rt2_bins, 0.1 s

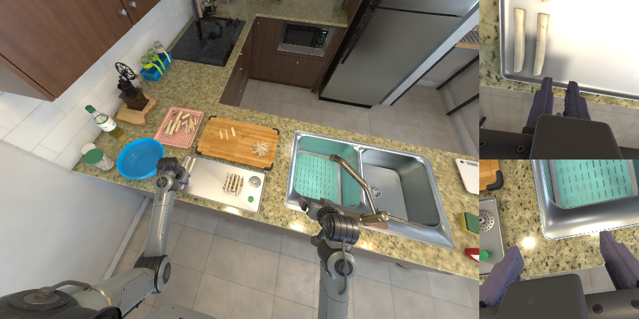R 428 -231 1161, 50 0 -87, 0 -100 0, 94. L 417 365 1001, 0 0 -100, 0 -100 0, 18. Base. Head 15 63. Camera 221 16 1814, 44 12 -89, 26 -97 0

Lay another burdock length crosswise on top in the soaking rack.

0 128 128 128 128 128 128 0 128 135 120 128 128 128 196 128 128 128 128 128
